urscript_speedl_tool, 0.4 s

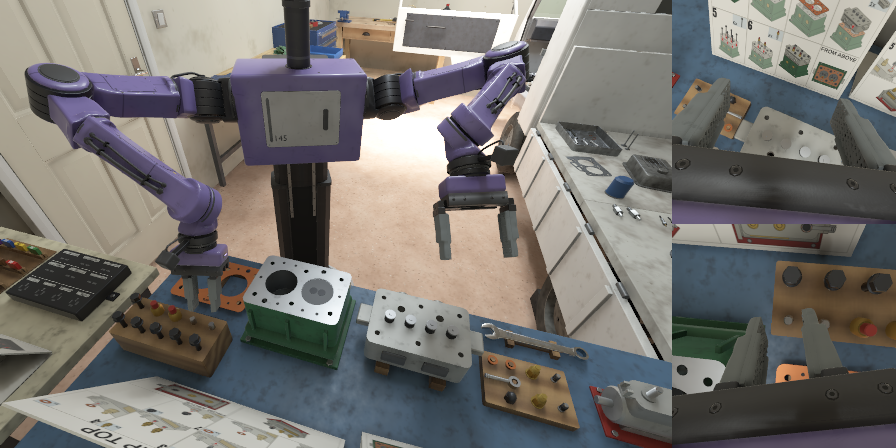R -250 540 374, -1 92 -40, -100 -1 1, 34. L 243 353 354, 6 65 -76, -100 8 -1, 94. Base. Camera 701, 2 65 76, 100 -3 0

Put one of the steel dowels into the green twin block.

speedl(in_tool([-0.018, 0.002, 0.042, 0.01, -0.04, -0.05]), a=5) # right
rq_move(171) # right
speedl(in_tool([-0.011, 0.025, 0.005, -0.31, -0.51, 0.24]), a=5) # left
rq_move(0) # left
set_base([0.000, 0.000, 0.000])
